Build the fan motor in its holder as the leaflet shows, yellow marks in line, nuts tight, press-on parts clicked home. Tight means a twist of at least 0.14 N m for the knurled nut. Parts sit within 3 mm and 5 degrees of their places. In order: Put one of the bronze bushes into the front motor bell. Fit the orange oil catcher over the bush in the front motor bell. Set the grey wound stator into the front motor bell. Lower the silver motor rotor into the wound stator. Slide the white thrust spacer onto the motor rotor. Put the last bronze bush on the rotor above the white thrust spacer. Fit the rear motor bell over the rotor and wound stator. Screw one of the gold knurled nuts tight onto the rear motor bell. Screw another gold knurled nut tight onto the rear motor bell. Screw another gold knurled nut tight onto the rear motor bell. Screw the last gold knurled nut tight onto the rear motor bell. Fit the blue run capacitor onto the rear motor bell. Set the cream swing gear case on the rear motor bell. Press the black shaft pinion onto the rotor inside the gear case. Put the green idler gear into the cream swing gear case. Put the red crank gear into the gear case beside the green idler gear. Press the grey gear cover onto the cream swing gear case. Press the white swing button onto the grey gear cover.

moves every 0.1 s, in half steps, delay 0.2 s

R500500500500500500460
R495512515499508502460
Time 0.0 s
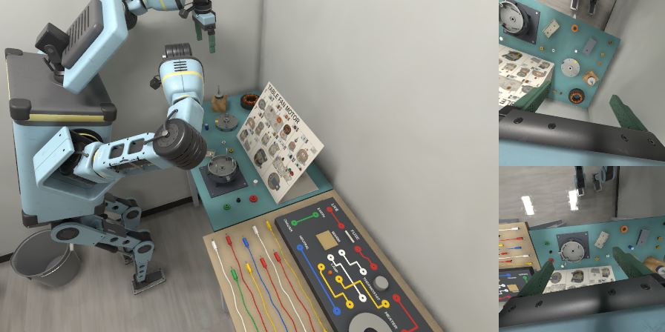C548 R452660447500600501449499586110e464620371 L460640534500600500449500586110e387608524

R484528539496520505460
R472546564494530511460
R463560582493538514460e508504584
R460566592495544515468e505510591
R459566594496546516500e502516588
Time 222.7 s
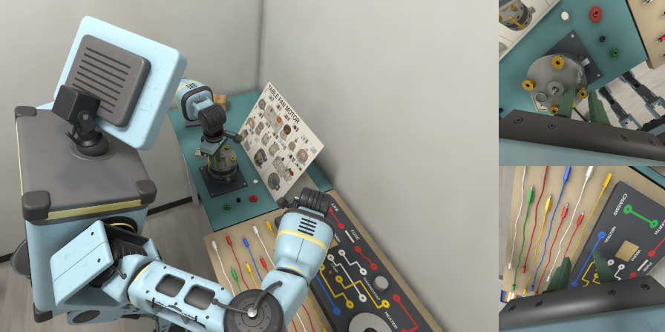C548 R542698348500600500548500588042e507636279 L475704433500600500467500406025e422649488

L500500500500388500500e498494501
L500500500500388500500
L500500500500390500500e501488497
L500500500498390501500
L500500500498386501500
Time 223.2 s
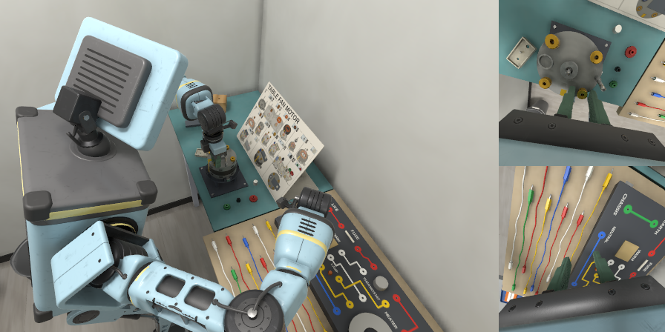C548 R542698348500600500548500588042e507636279 L475705433500600500564500423025e422647488

L500502500499388503500
L500500500501388502500e502488496
L499500498500388500500
L499498498500388500500
L500500500500388500500e498492501
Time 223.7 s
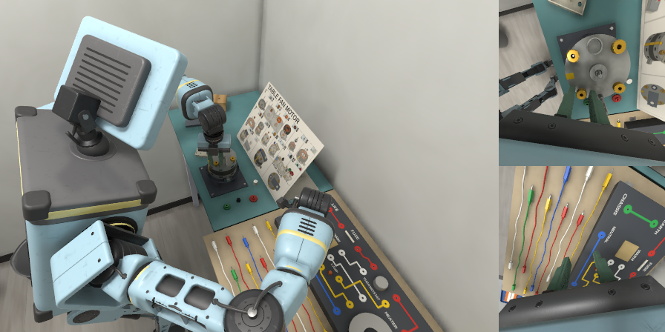C548 R542698348500600500548500588042e507636279 L475704432500600500598500519025e421646488

L501500502500386500500
L500500500498384501500e501488497
L500500500498382501500
L500500500500382500500
L500500500500382500500e501490497
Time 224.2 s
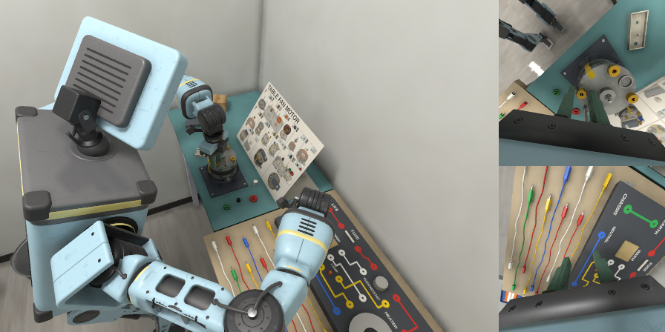C548 R542698348500600500548500588042e507636279 L475704433500600500529500596025e421643488

L500500500498382501500
L500500500498382501500e499488498
L500500500500382500500
L500498500500382500500
L500500500498382501500e499488498
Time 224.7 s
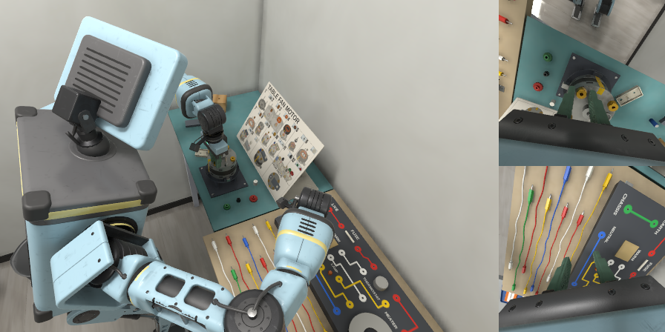C548 R542698348500600500548500588042e507636279 L475704433500600500426500568025e421640487

L500500500498382501500
L500500500501394502474
L500500500500438500500e499490498
L500500500500480500500
hold
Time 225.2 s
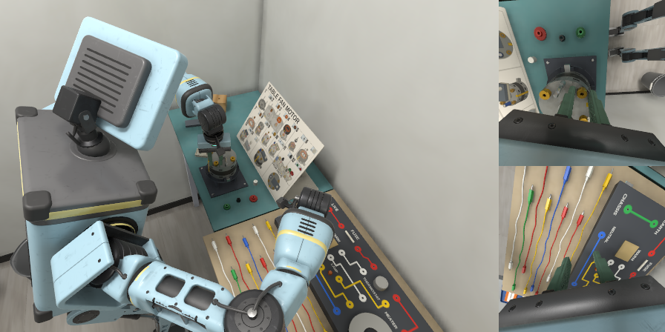C548 R542698348500600500548500588042e507636279 L475705432500600500402500480017e421638487

L500500500500510500500
L500500500500552500500
L500500500500594500500
L500500500500610500500e499508503
L500500500500612500500
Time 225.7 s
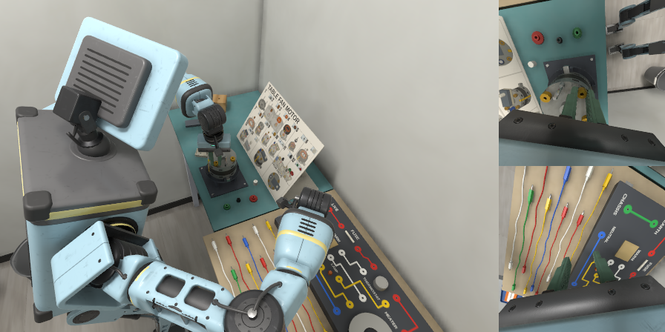C548 R542698348500600500548500588042e507636279 L475705432499600500401499516016e421639487

L500500500499612498500
L500500500499614498500e499512503
L500500500500612500500
L500500500500614500500e498506504
L500500500499612498500
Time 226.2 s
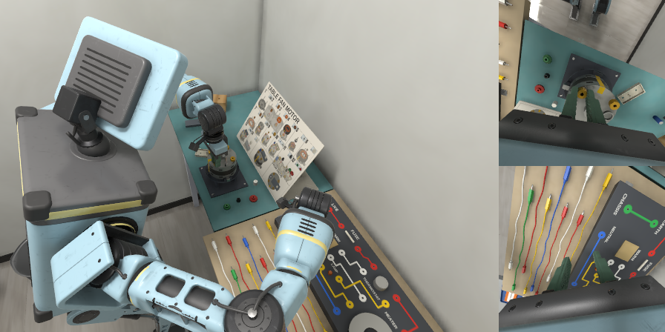C548 R542698348500600500548500588042e507636279 L475705432499600500467500594016e422642487

L498500501501614497500
L499500503501614497500e500506500
L499500503500612500500
L499500503500612500500
L499500503502612499500e502504499
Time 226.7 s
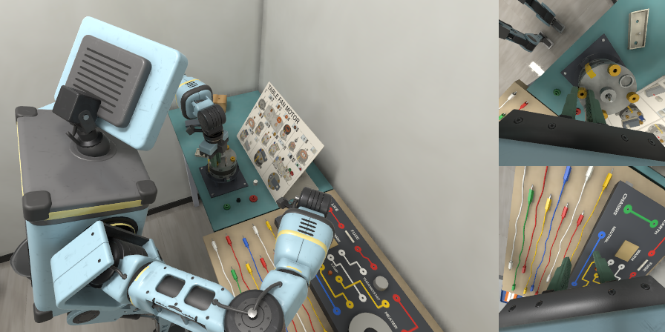C548 R542698348500600500548500588042e507636279 L475705432500600500567500574016e421645488

L499500503502612499500
L501500502502614499500
L501500502502614499500e499506503
L501500502501608497500
L501500502501590497500
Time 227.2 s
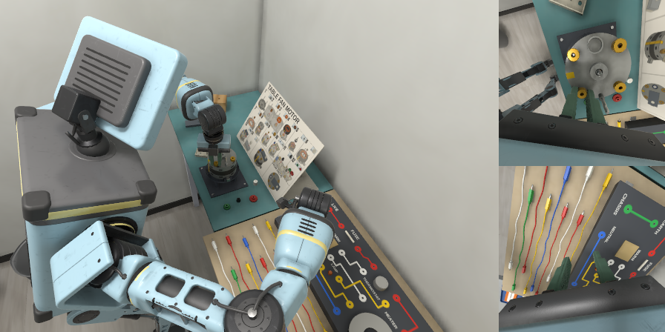C548 R542698348500600500548500588042e507636279 L474705432499600500597501476016e422647488

L501500502502574499500e498500501
L501500502500566500500
L501500502500564500500
L501500502499564498500
L501500502501560497500
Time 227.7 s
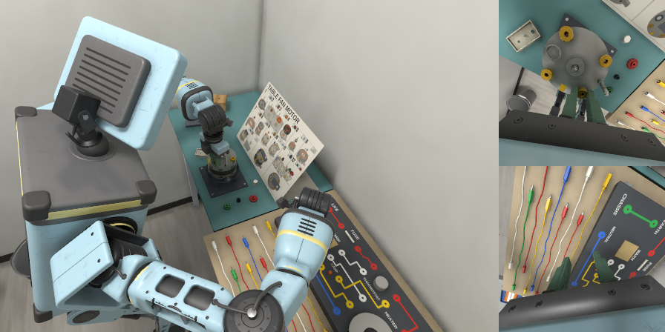C548 R542698348500600500548500588042e507636279 L474705432499600500557500418017e422648488

L501500502502536499500e500496500
hold
L501500502500504500500
hold
hold
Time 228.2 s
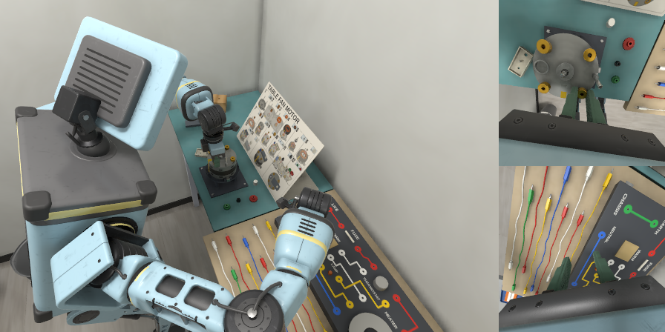C548 R542698348500600500548500588042e507636279 L475705432500600500532500405017e422648488

L501502502
L501502502500500500510
L501504502500500500509
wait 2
L499494498
L499468498
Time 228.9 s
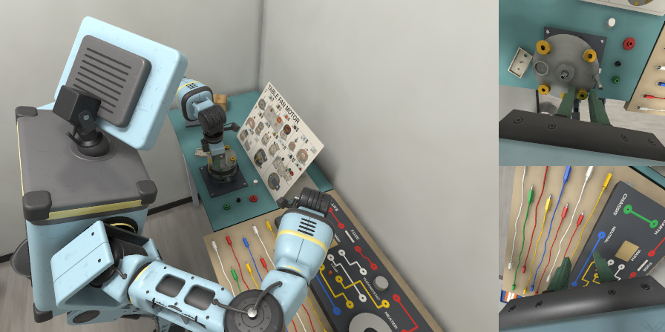C548 R542698348500600500548500588042e507636279 L475705433500600500532500405026e422649488

L500442500
L499434506500496500500
L495440515500492500500e486466504
L490458540500486500500e469476518
L483476569500478500506e452488529
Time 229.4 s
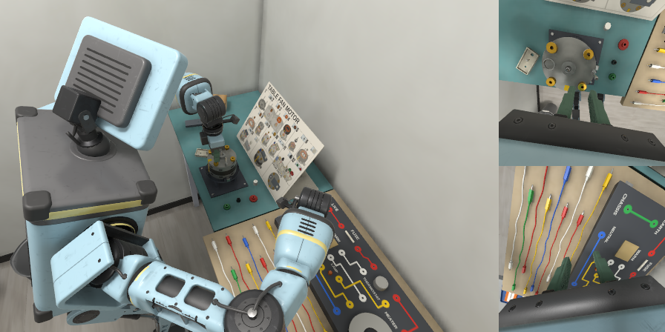C548 R542698348500600500548500588042e507636279 L474693433500600500534500406026e420642488

L478494594500472500500
L477508611500468500500
L476526616501466502500
L478532613501466502500
L479544610500466500500e434518527
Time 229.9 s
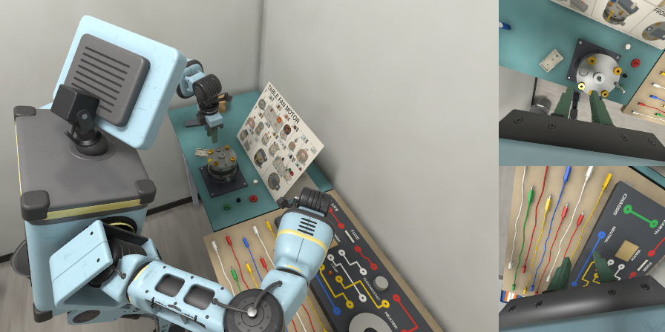C548 R542698348500600500548500588042e507636279 L469690456500600500556500417032e403644499

L481550606500466500500
L480556604500464500500
L478560601502466499500
L477562599502466499500
L476564598500466500500
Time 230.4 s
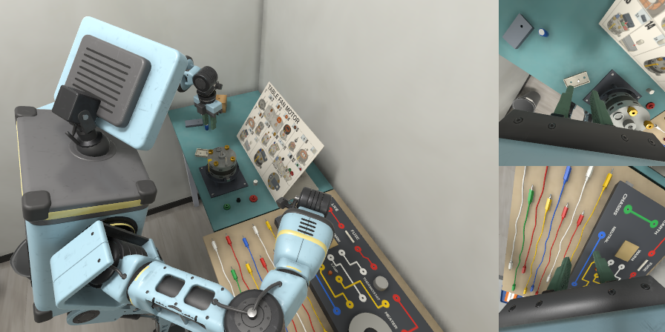C548 R542698348500600500548500588042e507636279 L463704486500600499580500440032e387651504

L475566593500466500500e474520505
L476564590500468500500
L479550576502474499500
L484538559502480499500
L492518532500488500500
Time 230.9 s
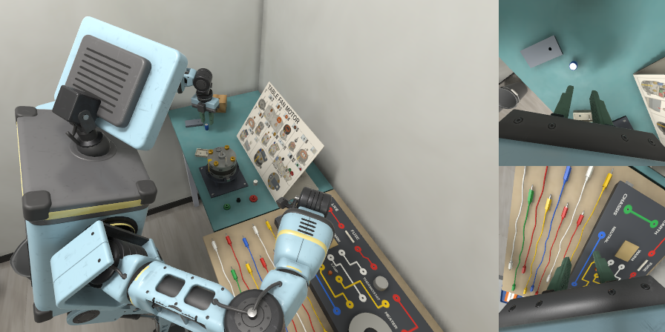C548 R542698348500600500548500588042e507636279 L456721512499600499595500468032e380657506

hold
hold
hold
L501514497502500499500
L499528496
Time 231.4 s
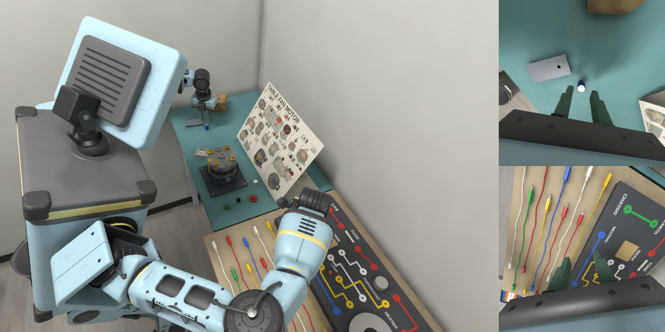C548 R542698348500600500548500588042e507636279 L455725518500600499597500475032e380658506

L498530497
L499524498
L500522500
L500518500500500500468
hold
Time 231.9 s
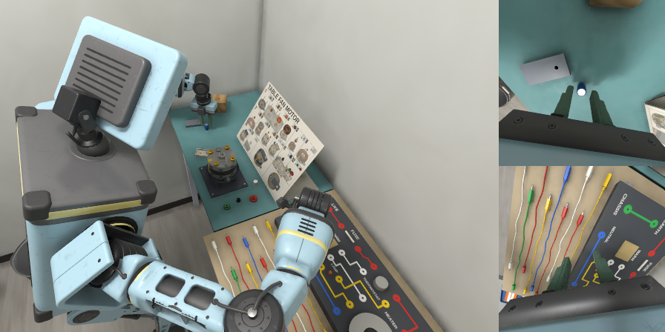C548 R542698348500600500548500588042e507636279 L454731517500600500597500475032e380661505

L500502500
hold
hold
hold
L501472494
L505444485e497474502
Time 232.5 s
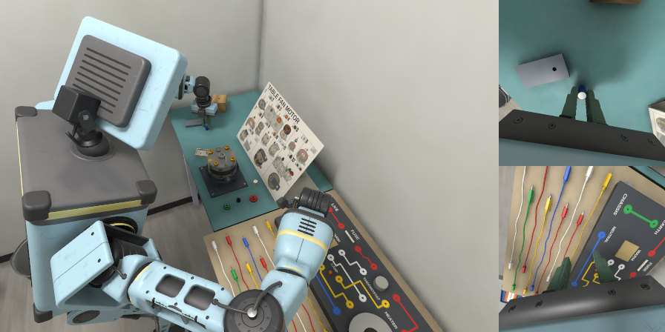C548 R542698348500600500548500588042e507636279 L454733517500600500597500475016e380661505

L513430458500498500500
L522434428500496500500
L529434409500496500500
L530436404501494502500
L531438398498494501500e541472492
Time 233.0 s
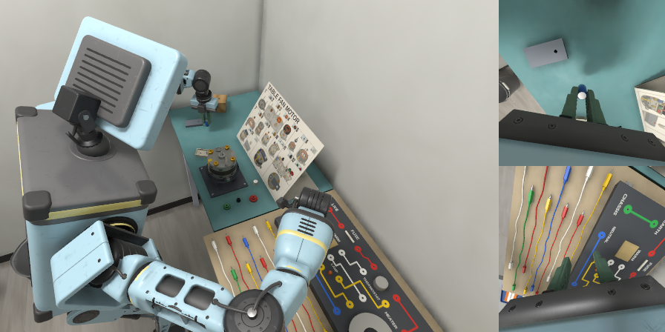C548 R542698348500600500548500588042e507636279 L458718506501600501597499477016e382655505

L530438401498496501500e550468489
L530438401498496501500e555470485
L529438399500496500500e557468481
L530436401500496500500e561466476
L530438401498494501500e565468471
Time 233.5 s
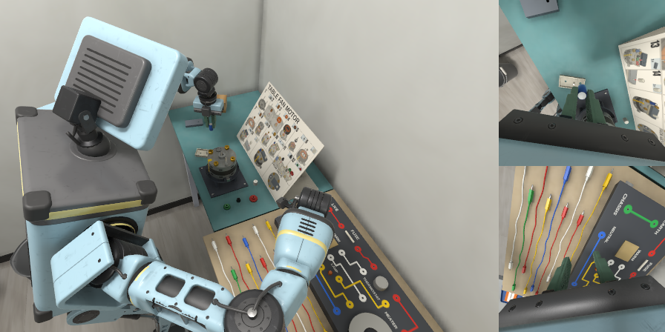C548 R542698348500600500548500588042e507636279 L467700478500600501598500482016e395647502

L526450413e559472470
L523464430500496500500e549476472
L517492450e534486480
L510524467
L505546485
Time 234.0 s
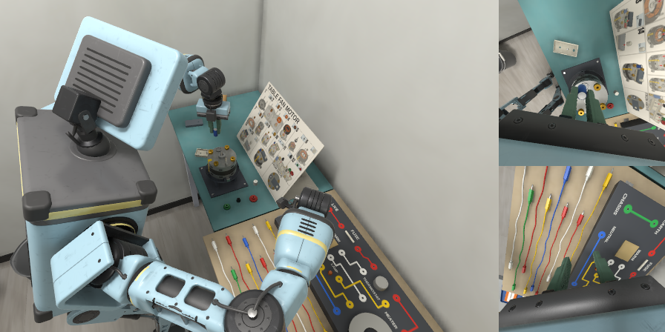C548 R542698348500600500548500588042e507636279 L474687455500600501599500486016e410640495

L501554497
L499536503
L501512502
L500500500
hold
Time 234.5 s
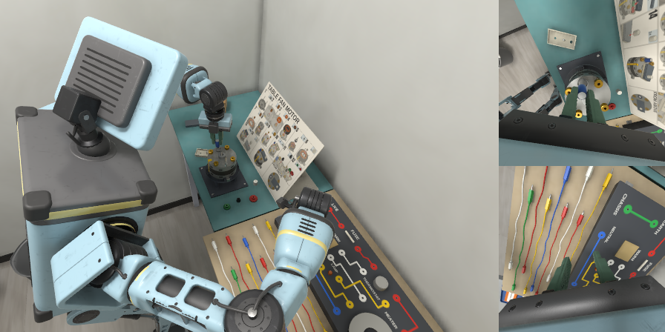C548 R542698348500600500548500588042e507636279 L475697452500600501599500486016e411644495

hold
hold
L502512503497498499500
L504522502
L502520503
L501512502
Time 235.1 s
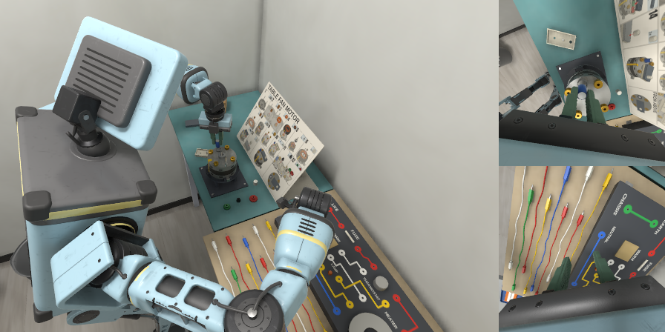C548 R542698348500600500548500588042e507636279 L475699452500600500599500487016e411646495

L500508500
L499508498
L500508500
L500508500
L500506500
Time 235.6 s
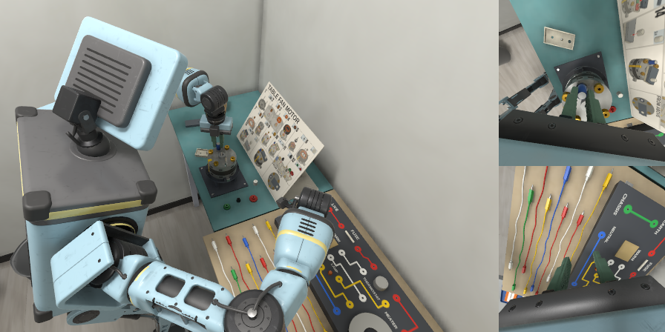C548 R542698348500600500548500588042e507636279 L475702452500600500599500487016e411647495

hold
hold
L500502500
L500500500500500500510
L500500500500500500509
hold
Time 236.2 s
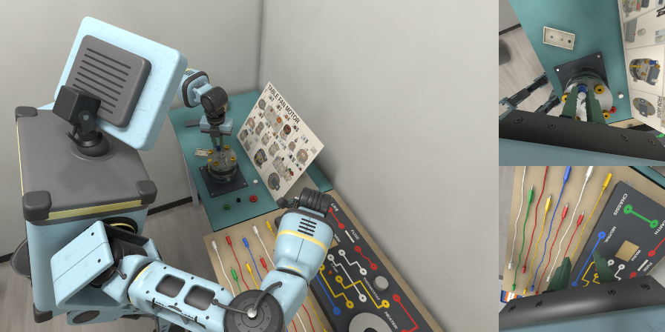C548 R542698348500600500548500588042e507636279 L475702453500600500599500487024e411648495

hold
L500494500
L500470500
L499444503500498500500
L494440506500484500500e490464499
L487454513498466501500
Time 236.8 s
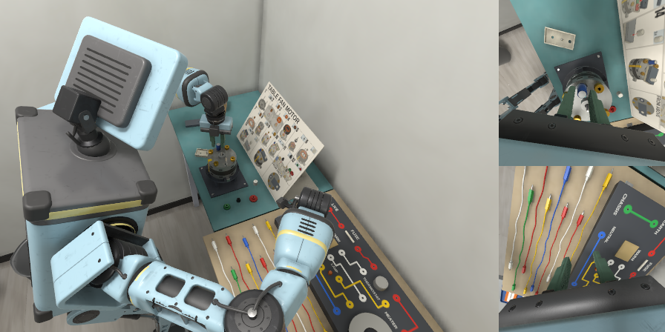C548 R542698348500600500548500588042e507636279 L475698453500600500599500487025e411645495

L475490531498448501500
L464526548501436502531
L458552556501428502500
L458566556500418500500e441528527
L461576550498416501500e445528522
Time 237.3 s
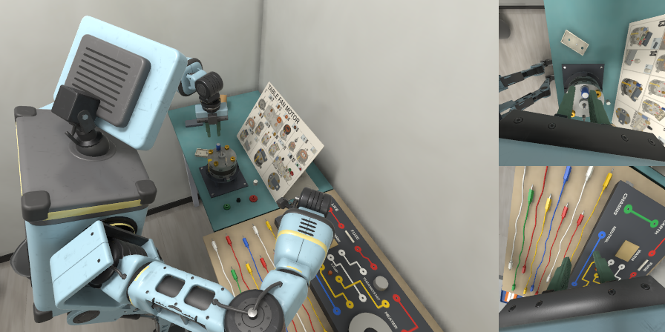C548 R542698348500600500548500588042e507636279 L469694461500600500595500531038e401644500

L465580542498416501500e453532516
L473586535500416500500e463536513
L478590532500416500500e472538509
L484578523500428500500e482532505
L490558514500448500500
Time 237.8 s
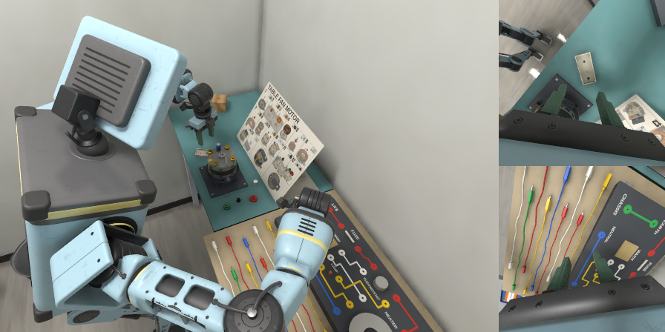C548 R542698348500600500548500588042e507636279 L459717473500600499544501590056e389654504

L494534506500470500500
hold
hold
L500514500
L500530500
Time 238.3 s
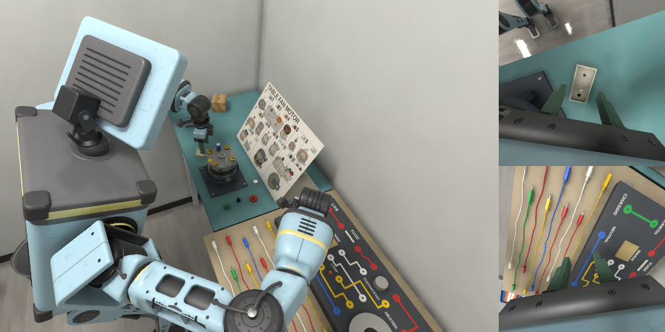C548 R542698348500600500548500588042e507636279 L457727476500600500512500599056e387657504

L500534500
L500530500
L500524500
L500518500500500500460
L500508500500500500460
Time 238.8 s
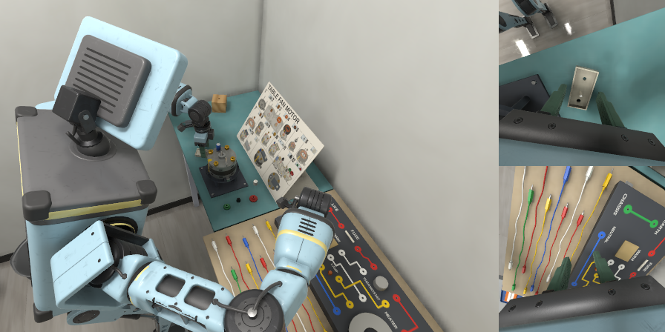C548 R542698348500600500548500588042e507636279 L457735476500600500512500599056e388661504

L500502500500500500460
L502500499500500500460
L500500500500500500490
L500500500500500500490
L500500500500500500490
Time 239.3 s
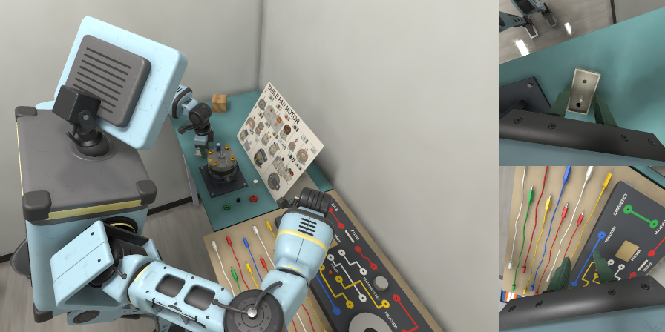C548 R542698348500600500548500588042e507636279 L457736476500600500512500599040e388661504

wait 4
L500466500500482500500
L500428500500462500500e491466504
L500402500500438500500e492454503
L502392499500418500500e496456501
L507386493498412501500e503456498
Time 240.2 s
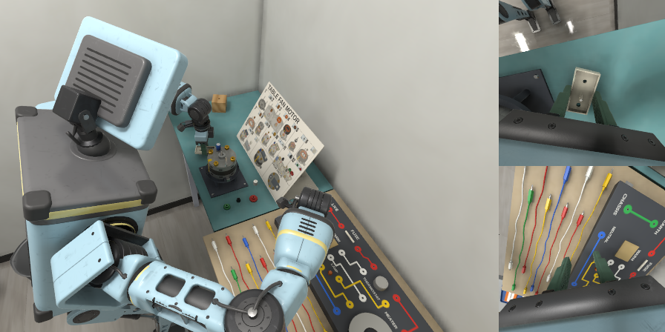C548 R542698348500600500548500588042e507636279 L457726476500600500492500600040e387655505

L514388488498410501500e513452494
L525396472498410501500e533454488
L534408454498410501500e550454481
L543430431498408501500e568454472
L550450416500410500500
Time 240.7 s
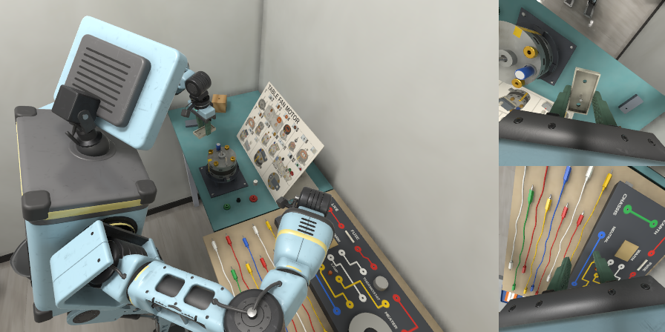C548 R542698348500600500548500588042e507636279 L462696471500600500420500560040e393643502

L555476409500410500500
L555500406498410501500
L548518423500424500500
L534526446499444498500e547496469
L517520472499468498500
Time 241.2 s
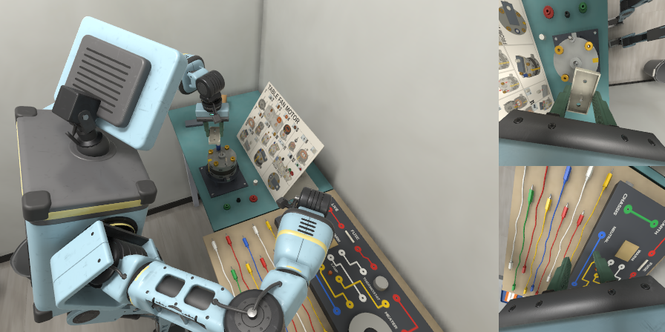C548 R542698348500600500548500588042e507636279 L476688448499600500402499480040e415636491

hold
hold
hold
L507502488
L512504478
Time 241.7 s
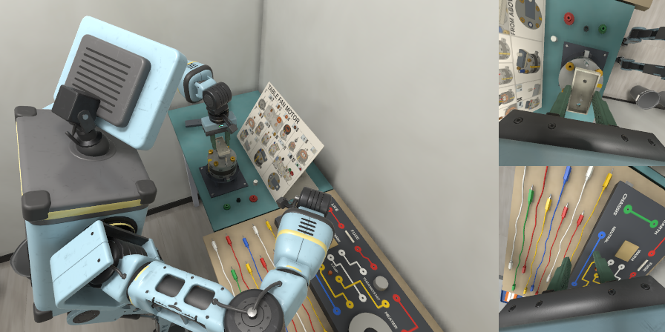C548 R542698348500600500548500588042e507636279 L479691443500600500408500461040e417635489

L514504474
L512504478
L506508487
L502510496
L500510500
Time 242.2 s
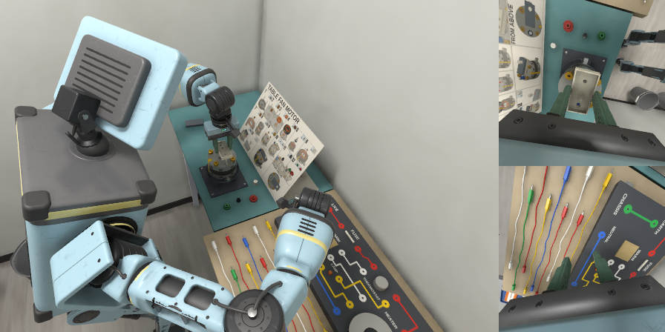C548 R542698348500600500548500588042e507636279 L482692437500600500408500461040e422636485

L500510500
hold
L500502500
hold
hold
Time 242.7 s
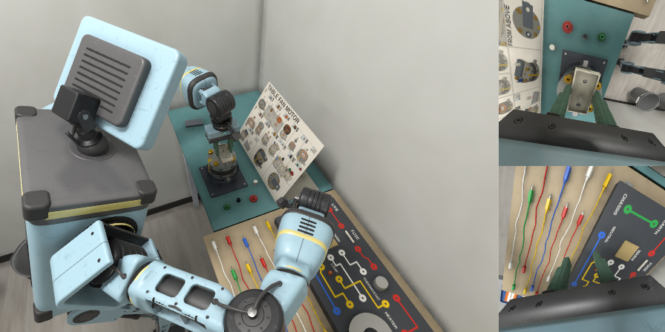C548 R542698348500600500548500588042e507636279 L482694437500600500408500462040e422637486

L500512500
L500522500
L500524500
L500522500
L500518500
L500512500
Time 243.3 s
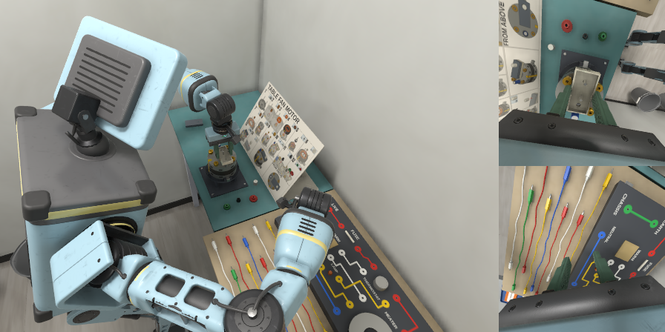C548 R542698348500600500548500588042e507636279 L482699437500600500408500462040e423640486

L500508500
L500508500
L500508500
L500508500
hold
